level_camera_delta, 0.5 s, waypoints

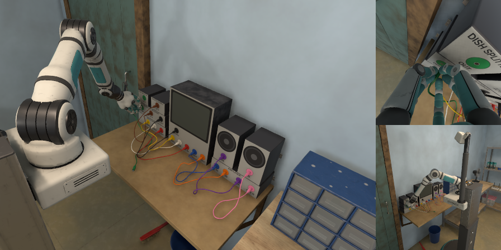R -251 722 1253, 49 71 51, 54 21 -82, 16, tips 0 -15 146, 15 -5 147, 10 13 147, -8 14 146, -13 -7 146. Base. Camera 853, 4 55 83, 100 -7 0

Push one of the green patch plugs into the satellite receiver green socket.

R500500500500500500494t500500499i500500499m500500499r501485493l502515497 B500500500
